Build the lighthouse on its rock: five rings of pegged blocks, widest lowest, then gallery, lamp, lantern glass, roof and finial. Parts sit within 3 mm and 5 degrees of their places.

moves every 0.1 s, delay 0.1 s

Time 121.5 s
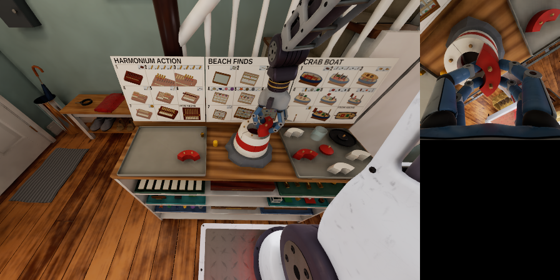C549 R554596350508600497581491442027t517478645i518521645m482522646r482478645e548474279

R501504500i498461478m498459478r498540478
R500505500i498461477m498459478r498540478
R500505500i498461477m498459478r498540478
R500505500i498461477m498459478r498540478
R500505500i497461477m497459478r497540478
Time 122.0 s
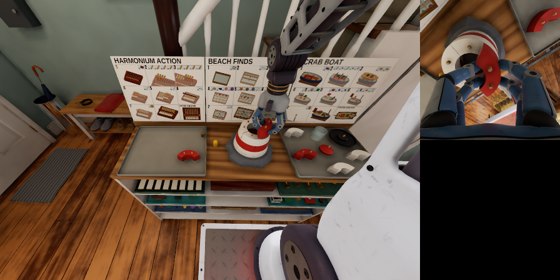C549 R555599350508600497581492442027t517478645i518521645m482522646r482478645e548474280

Ri497461477m497459478r497540478
Rt503528486i497461477m497459478r497540478
Ri497461477m497459478r497540478
Ri497461477m497459478r497540478
Ri497460477m497459478r497540478
Ri497460477m497459478r497540478
Rt501522491i498469485m498468486r498532486
Rt501508498i499488497m499488497r499512497
R500500500t500499500i500500501m500500501r500500501
Ri500501500m500501500r500499500
Rt500499499
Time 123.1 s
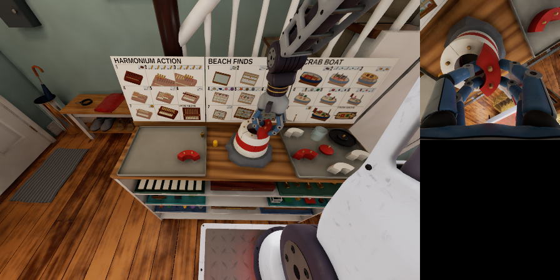C549 R555600350508600497581492442031t517476646i518524646m482524647r482476647e548475281

Ri500500499m500500499r500500499
Rt501498500i500502500m500502500r500498500
Rt501497500i500503499m500503499r500497499
Rm500503500
R500499500t500498500i500501500m500501500
R500493500i500501500m500501500r500499500
R500486500t500499501i500502501m500501501r500498501
R501477500500501500500m500502501
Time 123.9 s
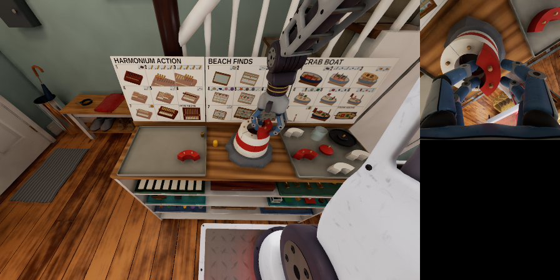C549 R554598350508600497581492442039t518472645i518527645m482527646r482473645e548474279

R505472500500503500500t500499501i500502501r500498501
R516477498501508501500
R528489497502515502500
R543503494502523504500
R554514493503528504500
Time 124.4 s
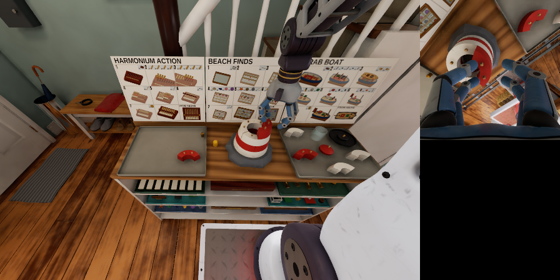C549 R560589349506600498574494433042t518471646i518529646m482529647r482471646e550472273

R562524492504532504500
R563531491505533503500
R563536491505533502500
R559537492505531501500
R549537493504526500500
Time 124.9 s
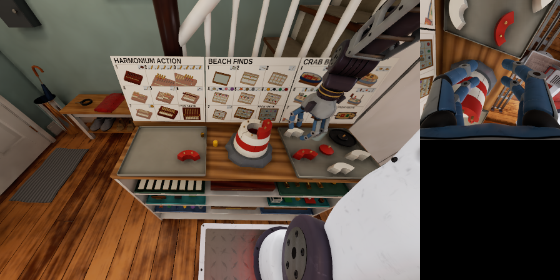C549 R590601345499600504529504404042t518471646i518529646m482529647r482471646e562475279

R537537494503520500500
R522535497502512499500
R511532499501506499500
R503523500
R501515500
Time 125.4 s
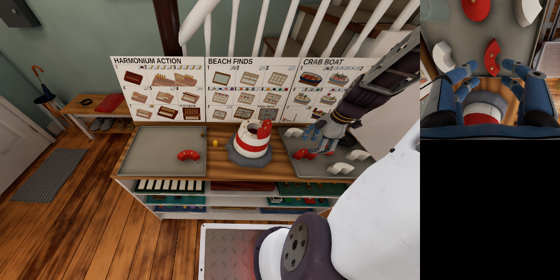C549 R607620343500600508498508400042t518471646i518529646m482529647r482471646e576483290

R499507500
hold
R500500500
hold
hold
hold
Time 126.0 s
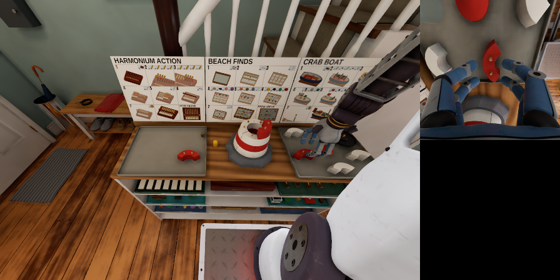C549 R607623343500600508498508400042t518471646i518529646m482529647r482471646e577484291

R500502501
R501506501501500500500
R501512501
R500516500
R500518500
R500517500t501501500i500499500m500498500r500501500
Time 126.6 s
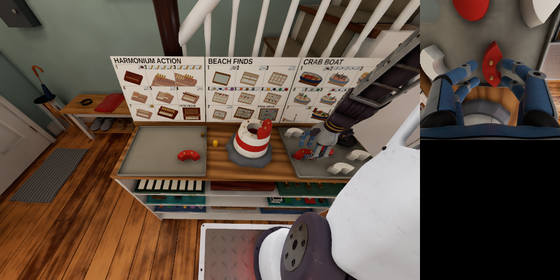C549 R608628344500600509498509400042t518471646i518529646m482529647r482471646e579486294

R500514500t501505500i500495500m500495500r500505500
R500509500m500495500
R500505500t500505500i500495500m500495500r500505500
R500502500t500505500i500499500m500495500r500505500
Rt500505499i500493498m500492498r500507498
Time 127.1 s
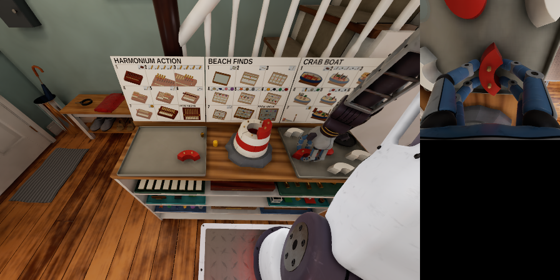C549 R608633344500600509498509400033t519476647i518526647m482525647r482476647e581489298

Rt500516494i500475491m500475490r500524491
Rt500522490i500466485m500467484r500532485
Ri500468486m500469486r500531486
Rr500530487
Rt499520492
R500498500
R500492500
R499484500500499500500
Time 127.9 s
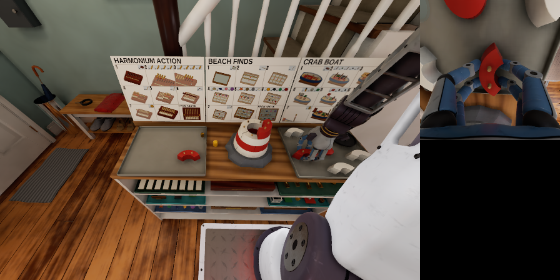C549 R608633343500600509498509400029t519478646i518523646m482522646r482478646e581489298

R493469501500494500500
R485457502500487500500
R470448503500475500500
R457447505499464500500t499523490i500465484m500466484r500533485
R446446506499455501500t499526488i500462480m500462481r500537481
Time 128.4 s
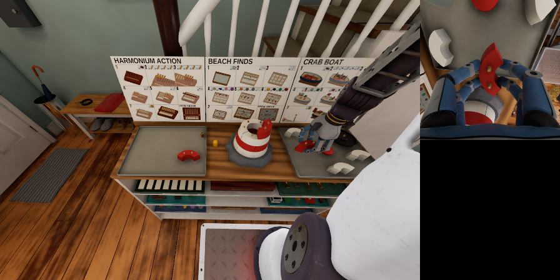C549 R599613344499600509523509403029t519478646i518523646m482522646r482478646e567478284

R441447506500450501500t499529486i500458477m500459477r500540478
R438449506500448501500
R438453507500447501500
R438466508499447501500
R438480507499447501500
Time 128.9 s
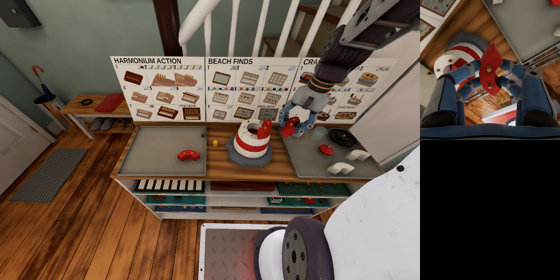C549 R572590347494600505585508448028t519479646i518523646m482522646r482478645e554472270

R438492508499448501500
R441498507500451501500
R451504506500459501500
R464509504500469501500
R479518503500482501500
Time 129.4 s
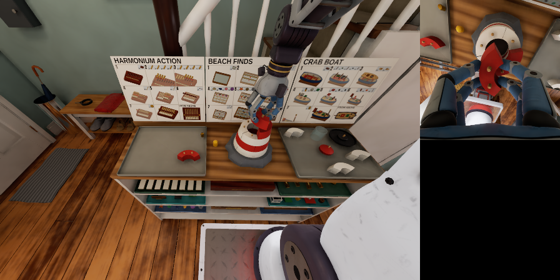C549 R542585350493600497595507530028t519479646i518523646m482522646r482478645e547472272

R491524501500492501500
R498523500
R500516500
R500508500
hold
